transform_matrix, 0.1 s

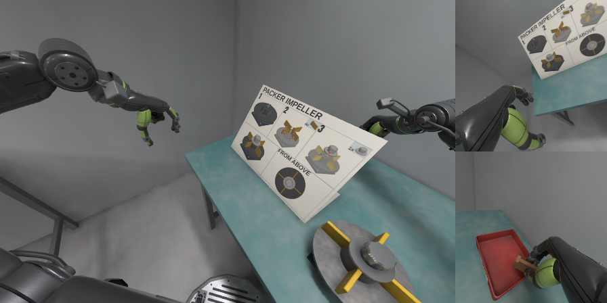R 643 -369 128, 14 22 -97, 97 -24 8, 3, tips 14 38 124, 23 56 125, 5 56 125, -10 43 56, -22 42 51. L 412 275 219, 0 0 -100, -89 45 0, 69, tips 16 -5 124, 24 -88 125, 6 -88 125, -10 -40 66, -21 -39 59. Base. Head 12 43. Camera 103 17 482, 71 15 -68, 21 -98 0
right matrix: 0.215 0.967 0.135 0.643 0.946 -0.241 0.217 -0.369 0.243 0.081 -0.967 0.128; gripper: 0.003; thumb: 0.014 0.038 0.124; index: 0.023 0.056 0.125; middle: 0.005 0.056 0.125; ring: -0.010 0.043 0.056; little: -0.022 0.042 0.051
left matrix: -0.451 -0.893 0.000 0.412 -0.893 0.451 0.000 0.275 0.000 0.000 -1.000 0.219; gripper: 0.069; thumb: 0.016 -0.005 0.124; index: 0.024 -0.088 0.125; middle: 0.006 -0.088 0.125; ring: -0.010 -0.040 0.066; little: -0.021 -0.039 0.059
base: 0.000 0.000 0.000
head: 0.212 0.749

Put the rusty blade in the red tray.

right matrix: 0.211 0.968 0.134 0.645 0.947 -0.237 0.218 -0.368 0.243 0.081 -0.967 0.128; gripper: 0.000; thumb: 0.016 0.058 0.116; index: 0.021 0.045 0.120; middle: 0.005 0.047 0.120; ring: -0.010 0.042 0.056
left matrix: -0.451 -0.893 0.000 0.412 -0.893 0.451 0.001 0.275 -0.001 0.000 -1.000 0.219; index: 0.024 -0.089 0.126; middle: 0.006 -0.089 0.125
